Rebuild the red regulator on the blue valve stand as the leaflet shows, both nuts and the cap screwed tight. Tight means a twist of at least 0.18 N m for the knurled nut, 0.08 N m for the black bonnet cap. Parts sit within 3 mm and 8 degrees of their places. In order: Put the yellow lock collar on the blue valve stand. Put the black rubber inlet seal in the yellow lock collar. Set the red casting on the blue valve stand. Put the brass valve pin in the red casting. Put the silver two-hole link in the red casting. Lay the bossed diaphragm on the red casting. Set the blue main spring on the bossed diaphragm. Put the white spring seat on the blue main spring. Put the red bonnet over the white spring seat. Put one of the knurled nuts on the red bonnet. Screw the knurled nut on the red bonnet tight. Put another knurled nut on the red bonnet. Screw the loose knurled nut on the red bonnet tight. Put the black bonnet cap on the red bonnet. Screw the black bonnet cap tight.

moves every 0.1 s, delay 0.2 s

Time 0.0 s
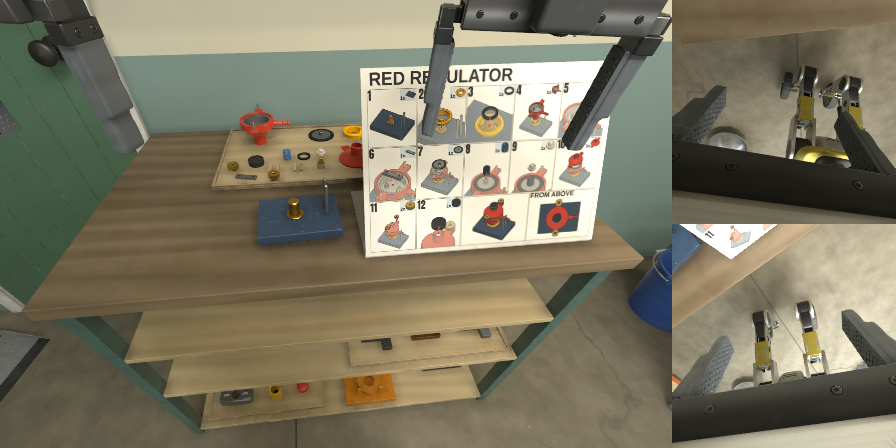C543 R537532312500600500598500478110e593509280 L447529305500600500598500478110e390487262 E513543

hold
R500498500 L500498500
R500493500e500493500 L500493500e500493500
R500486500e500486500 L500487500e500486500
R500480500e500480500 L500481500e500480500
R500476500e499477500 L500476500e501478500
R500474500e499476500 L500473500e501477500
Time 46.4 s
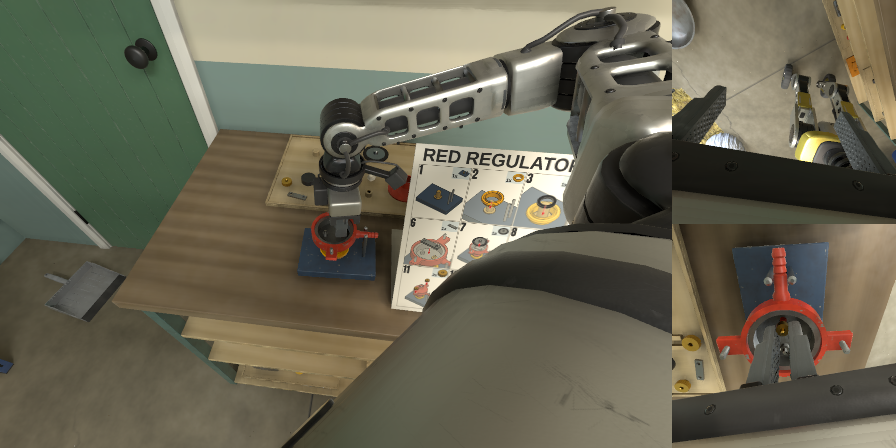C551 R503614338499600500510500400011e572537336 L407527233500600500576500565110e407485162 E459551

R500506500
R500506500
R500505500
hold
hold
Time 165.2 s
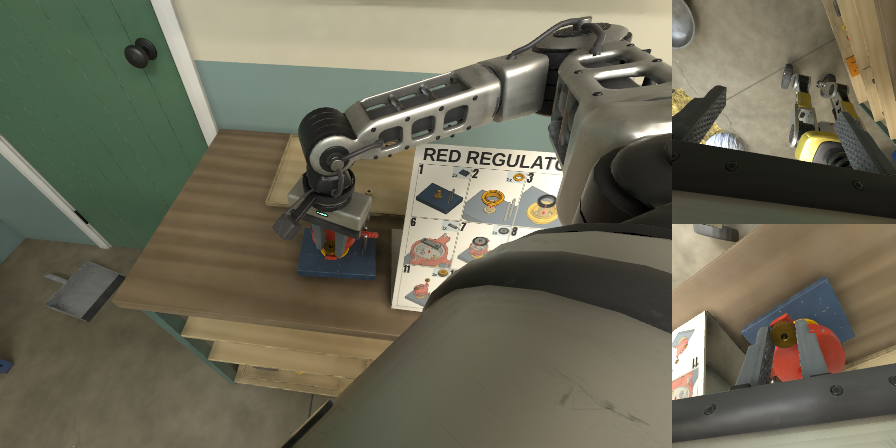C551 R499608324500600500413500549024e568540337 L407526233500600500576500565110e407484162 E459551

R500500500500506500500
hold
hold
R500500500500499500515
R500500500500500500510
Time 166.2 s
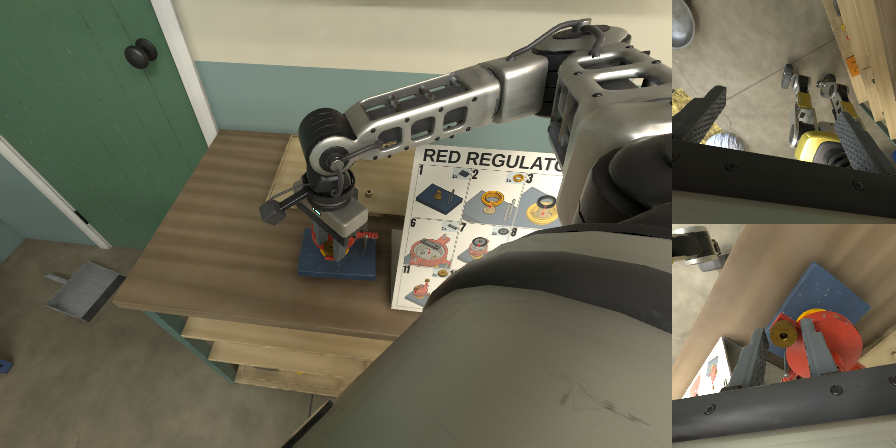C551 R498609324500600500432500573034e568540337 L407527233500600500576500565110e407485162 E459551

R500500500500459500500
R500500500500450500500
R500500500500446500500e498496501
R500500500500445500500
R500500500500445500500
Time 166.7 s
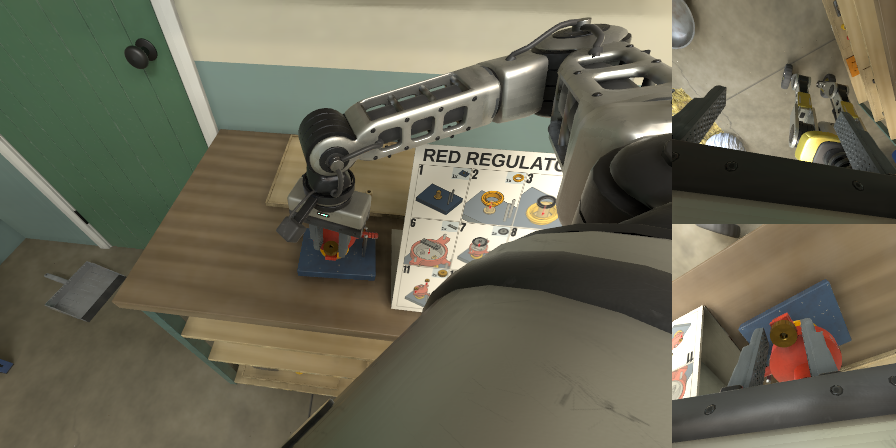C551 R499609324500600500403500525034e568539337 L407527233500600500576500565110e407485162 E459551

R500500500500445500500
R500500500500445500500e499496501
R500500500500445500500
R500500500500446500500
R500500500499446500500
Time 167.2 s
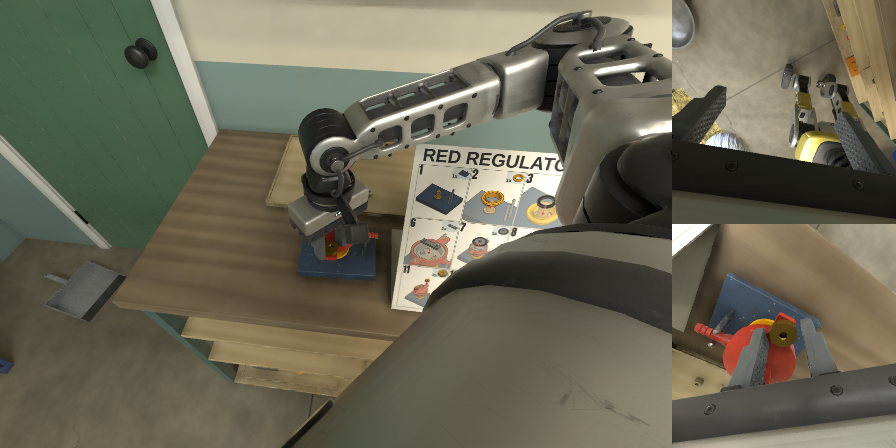C551 R499609324500600500435500424034e567537337 L407527233500600500576500565110e407485162 E459551

R500500500499445500500e499495501
R500500500500445500500
R500500500500445500500
R500500500500445500500
R500500500500445500500
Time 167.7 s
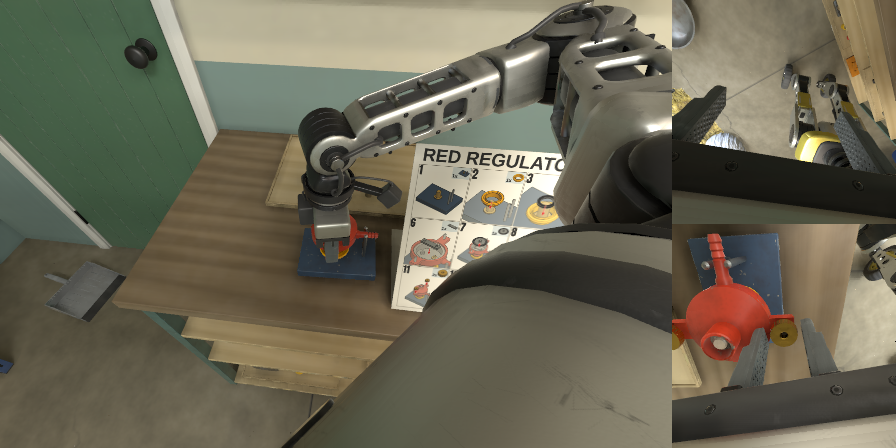C551 R498609324500600500529500404034e567536338 L407527233500600500576500565110e407485162 E459551

R500500500500445500500e500496501
R500500500500445500500
R500500500500445500500
R500500500500445500500e499495501
R500500500500445500500
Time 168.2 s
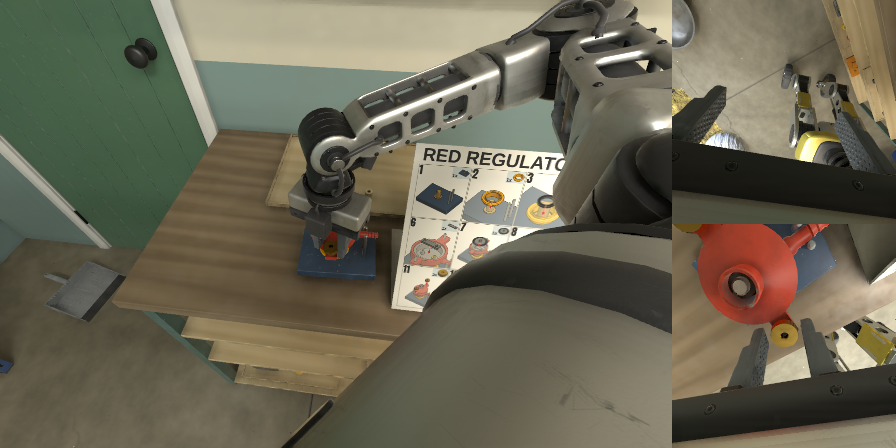C551 R499608324500600500594500465034e567534338 L407527233500600500576500565110e407485162 E459551

R500500500500445500500
R500500500500445500500
R500500500500445500500
R500500500500448500500e498494501
R500500500500457500500
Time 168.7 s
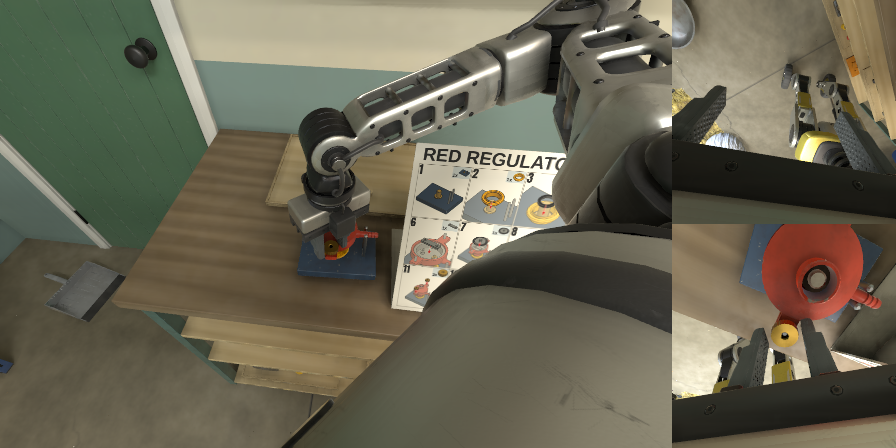C551 R499608324500600500579500561034e566533338 L407526233500600500576500565110e407484162 E459551

R500500500500468500500
R500500500500482500500
hold
hold
R500500500500501499466
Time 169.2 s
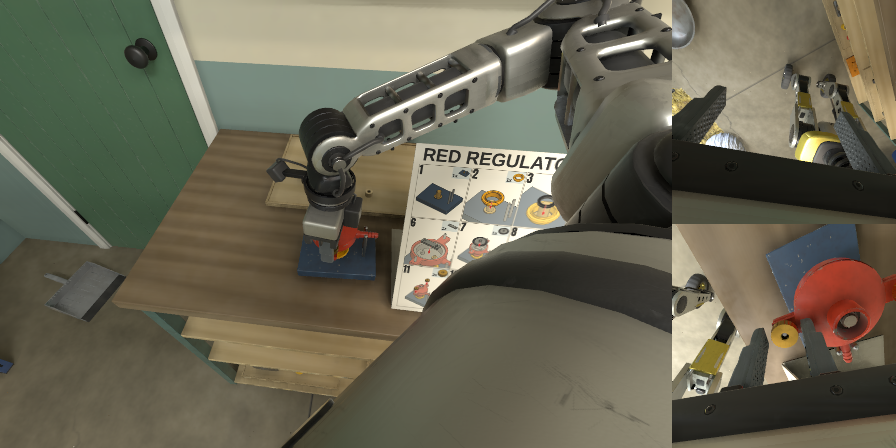C551 R498608324499600500522500597034e566531338 L407527233500600500576500565110e407485162 E459551

hold
R500500500500500500500
hold
hold
hold
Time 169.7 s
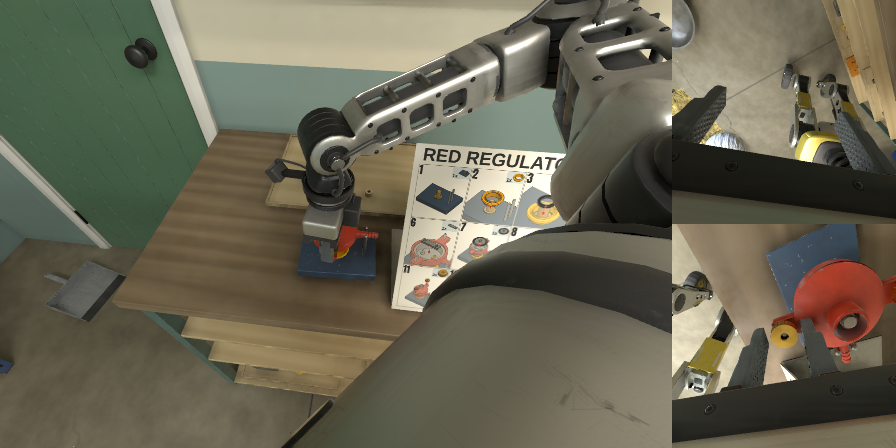C551 R498608324500600500522500598034e565531339 L407527233500600500576500565110e407485162 E459551

hold
R500500500500508500500
R500500500500521500500
R500500500500537500500
R500500500500550500500
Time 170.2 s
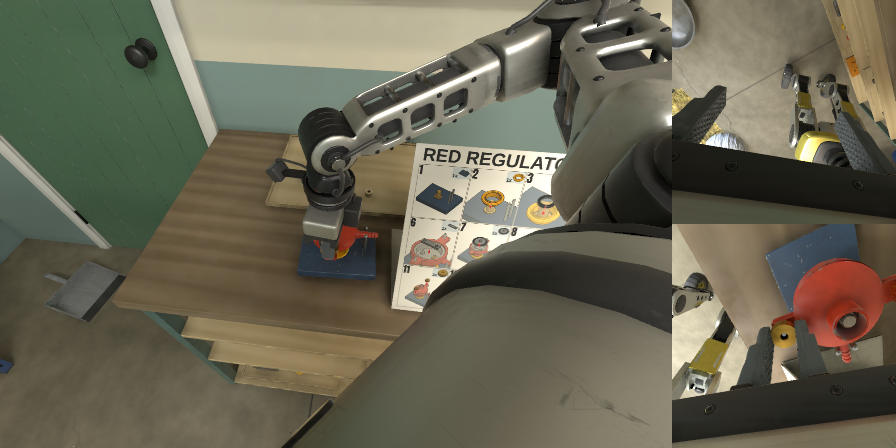C551 R498608324500600500530500595023e566532339 L407527233500600500576500565110e407485162 E459551

R500500500500557500500
R500500500500559500500e502501500
R500500500500559500500
R500500499500559500500
R500500499500559501500
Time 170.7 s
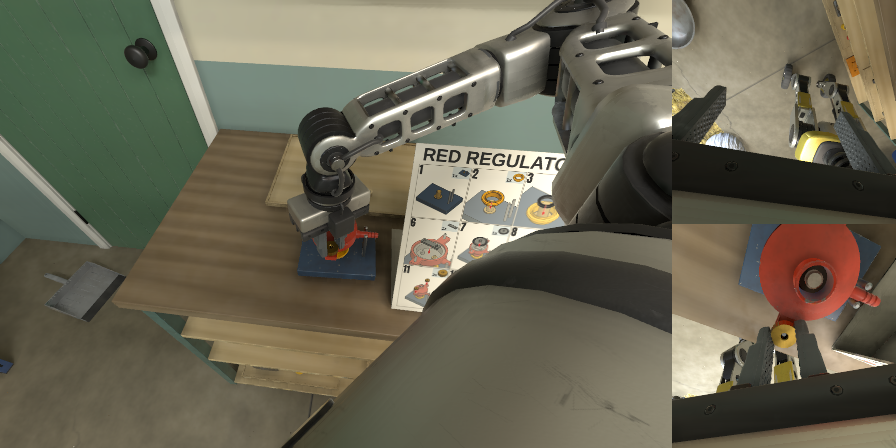C551 R499608324500600500595500530023e566533338 L407526233500600500576500565110e407485162 E459551

R500500499500559501500e501501499
R499500500500559500500
R499500500500559500500
R499500500500559501500
R499500500500559501500
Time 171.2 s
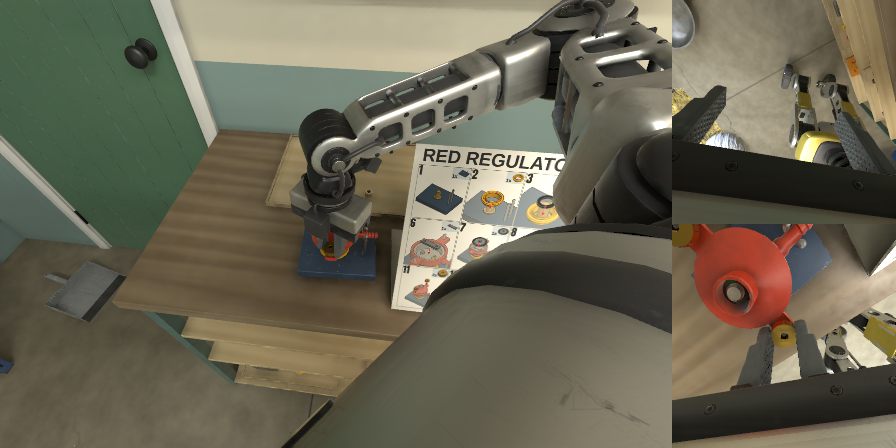C551 R499609324501600500571500430023e566535338 L407527233500600500576500565110e407485162 E459551

R499500500500559501500e501502499
R499500500500559500500
R499501500500559500500
R499501500500560500500
R499501500500560500500e501502500
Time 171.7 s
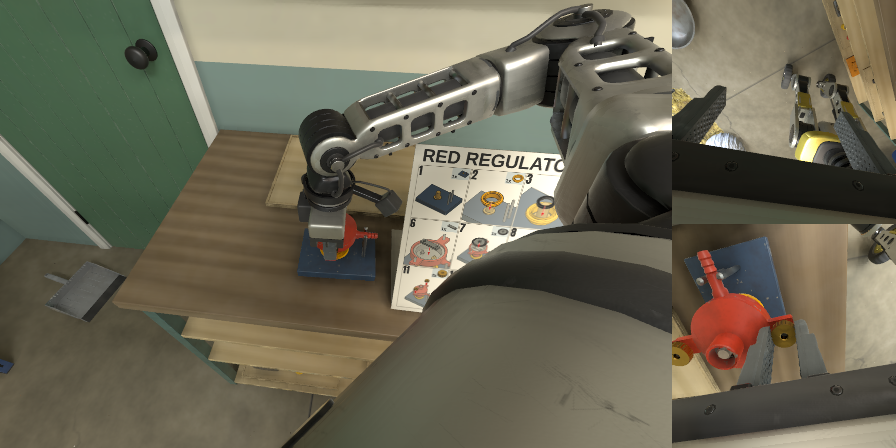C551 R499609324500600500482500402023e567537338 L407527233500600500576500565110e407485162 E459551

R500501500500559501500
R500501500500559500500
R500501500500559500500
R500501500500559500500e500501500
R500501500500559500500
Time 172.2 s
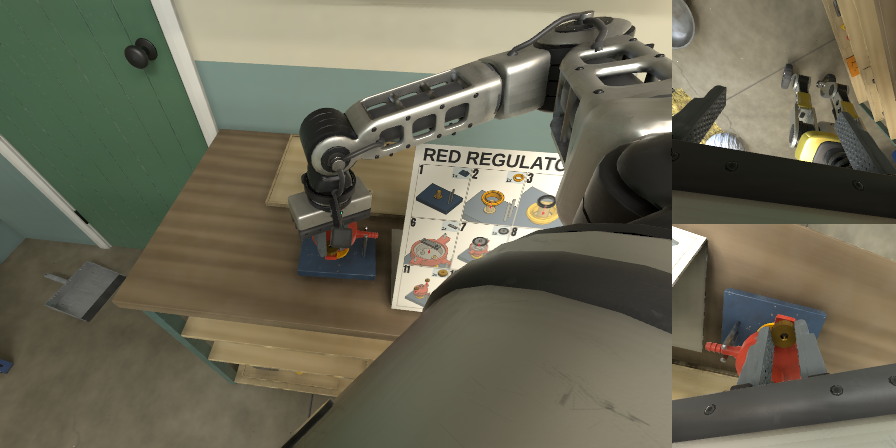C551 R499609324500600500402500482023e568539337 L407527233500600500576500565110e407485162 E459551

R500501501500552500500
R500500501500542500500
R500500500500527500500
R500500500500512500500
hold
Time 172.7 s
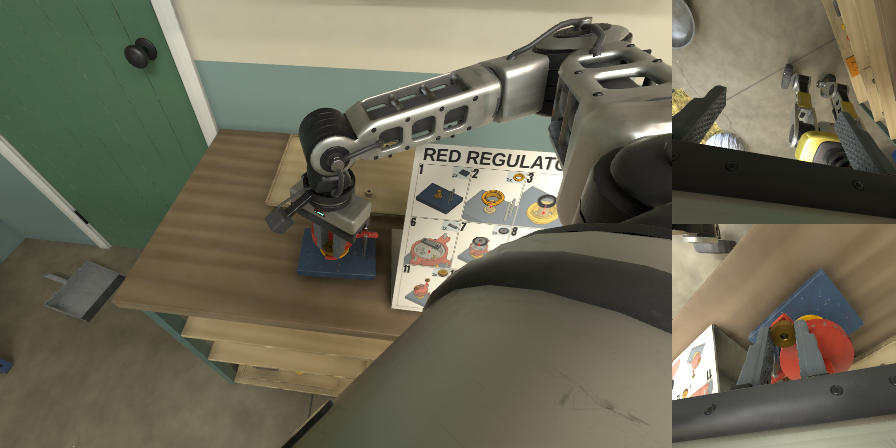C551 R499608324500600500422500563023e568540337 L407526233500600500576500565110e407484162 E459551

hold
R500500500500500500515
R500500500500500500511
hold
hold
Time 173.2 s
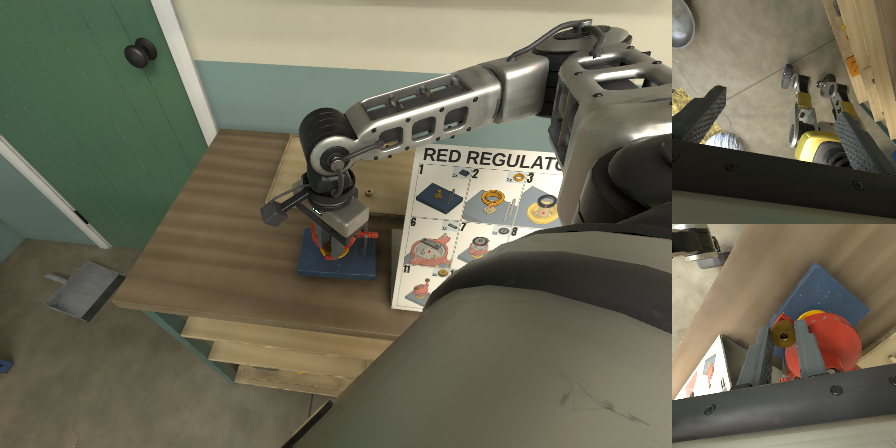C551 R499608324500600500429500571028e568540337 L407526233500600500576500565110e407484162 E459551

R500500500500496500500
R500500500500485500500
R500500500500472500500
R500500500500457500500e499495501
R500500500500446500500
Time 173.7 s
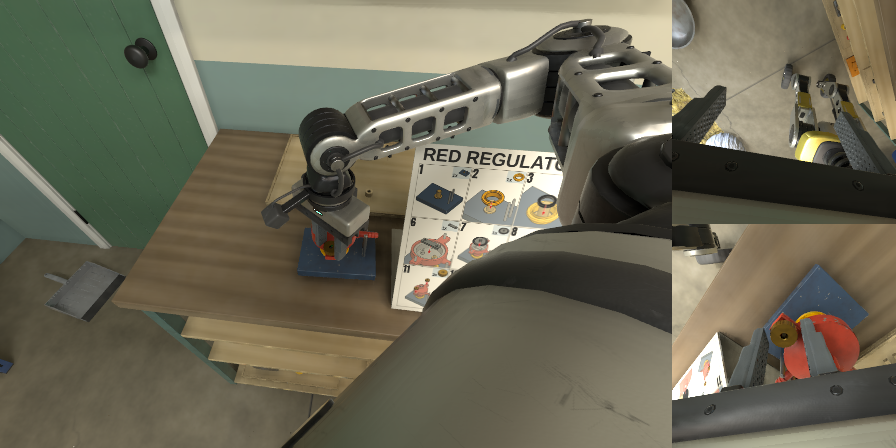C551 R499608324500600500423500564034e568540337 L407526233500600500576500565110e407484162 E459551

R499500501500442500500
R500501500500441500500
R500500500500441500500
R500500500500441500500e499493502
R500500500500441500500
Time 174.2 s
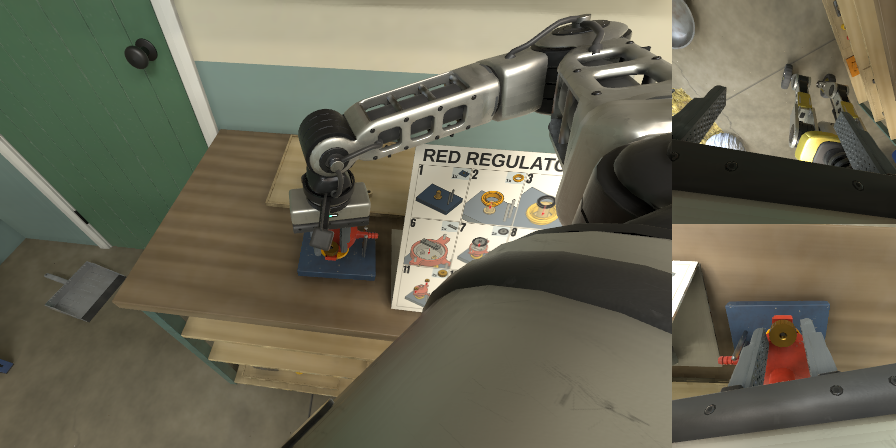C551 R498609324500600500403500475034e568539337 L407527233500600500576500565110e407485162 E459551

R500499500500441500500
R500500500500441500500
R500500500500441500500
R500500500500441500500
R500500500500440500500e499494501
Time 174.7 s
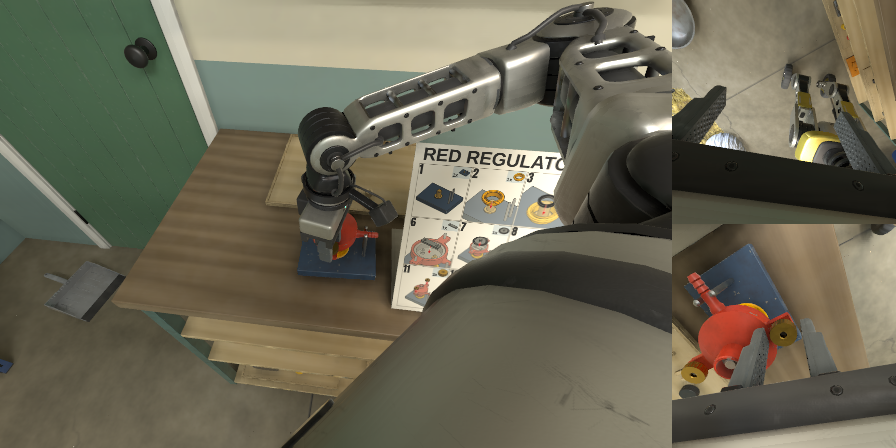C551 R498608324500600500477500403034e567536338 L407526233500600500576500565110e407484162 E459551

R500500500500441500500
R500500500500441500500
R500500500500441500500
R500500500500441500500
R500500500500441500500
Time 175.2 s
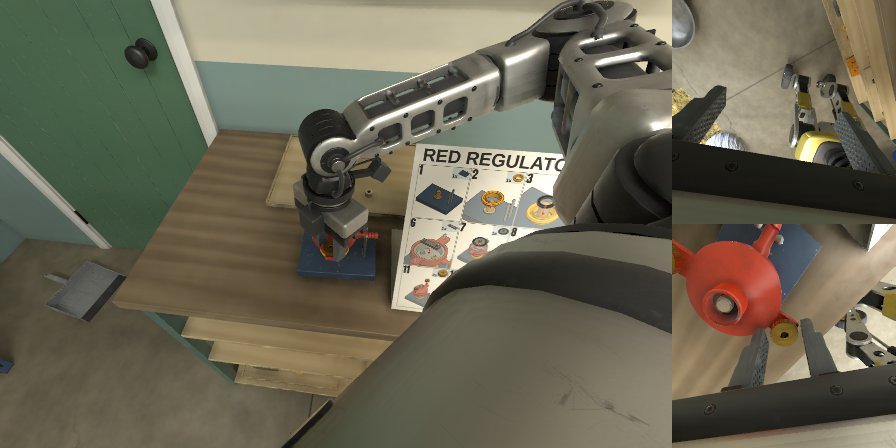C551 R498609324500600500576500435034e567535338 L407527233500600500576500565110e407485162 E459551

R500500500500441500500e499495501
R500500500500441500500
R500500500500441500500
R500500500500441500500
R500500500500443500500e498495501
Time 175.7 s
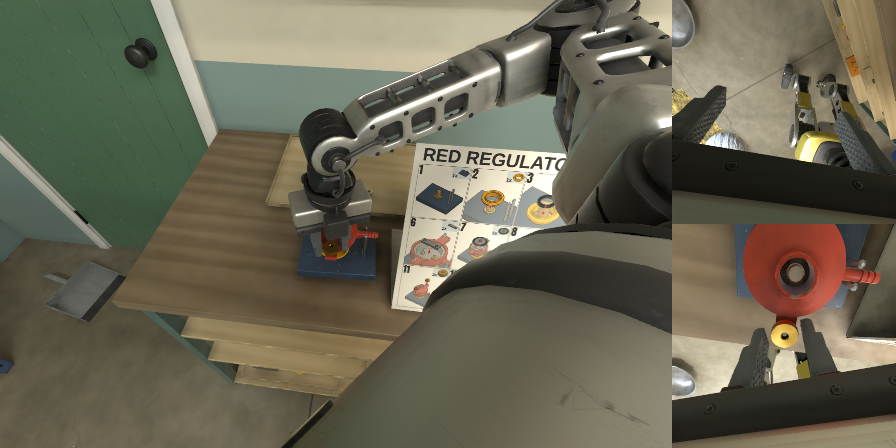C551 R498609324500600500588500547034e566533338 L407527233500600500576500565110e407485162 E459551

R500500500500453500500
R500500500500465500500
R500500500500481500500
hold
hold
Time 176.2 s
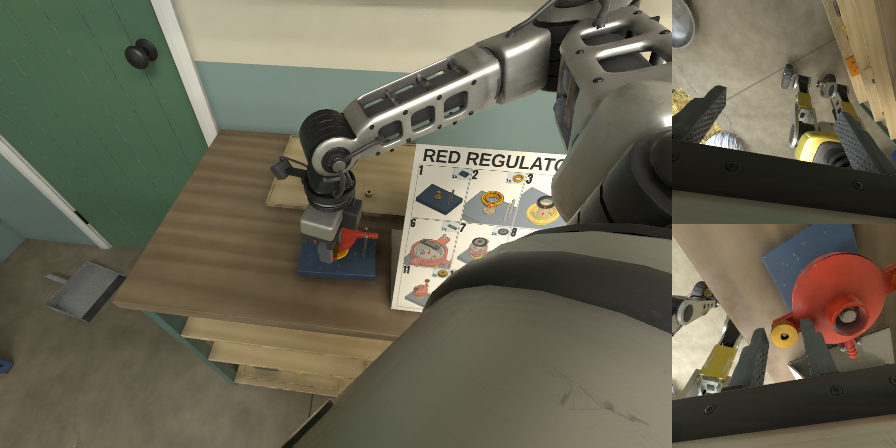C551 R498609324500600500524500597034e566532338 L407527233500600500576500565110e407485162 E459551

R500500500500500500466
hold
hold
hold
hold
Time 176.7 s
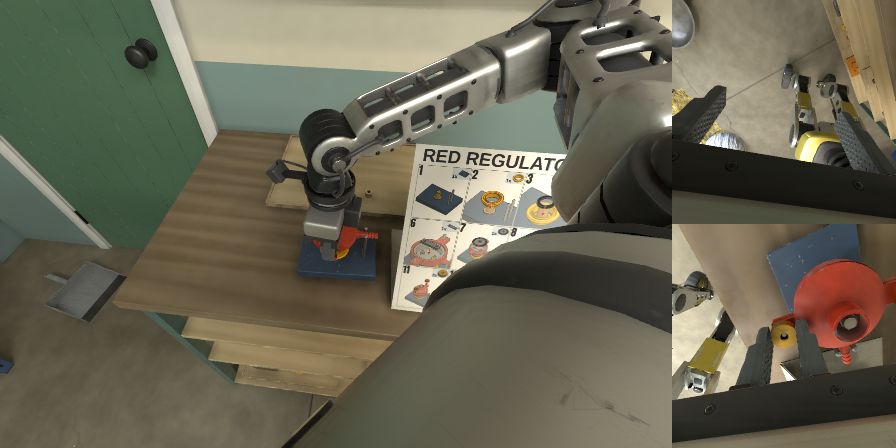C551 R498609324500600500522500598024e566532338 L407527233500600500576500565110e407485162 E459551

R500500500500508500500
R500500500500521500500
R500500500500535500500
R500500500500547500500
R500500500500553500500e498500500
R500500500500555500500
